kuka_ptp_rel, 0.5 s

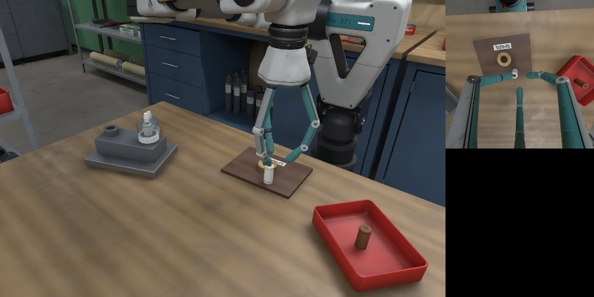R joints 105 23 -84 101 -82 97 -156, 462 31 80, 1 1 -100, 57 82 1, 35, tips 0 -24 199, 21 12 200, -21 12 199. Torso joints 245. Camera 947 282 410, -68 -53 -51, -62 79 1

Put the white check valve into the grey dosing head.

PTP_REL {A1 -0.58, A2 0.94, A3 -0.24, A4 0.85, A5 -0.42, A6 -0.17, A7 -0.19}
GRIP(35.5)
